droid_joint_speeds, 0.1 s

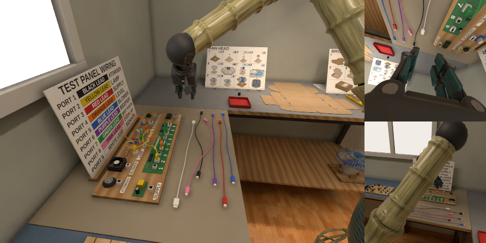R joints 150 29 25 107 -74 -85 -48, 702 -379 190, 1 -62 -79, 100 2 0, 38. Torso joints 457. Camera 600 305 462, 15 -85 -51, -98 -17 0

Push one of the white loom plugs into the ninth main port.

[-0.13, -0.27, -0.48, 0.32, -0.71, -0.10, 0.44, 0.67, -0.001]
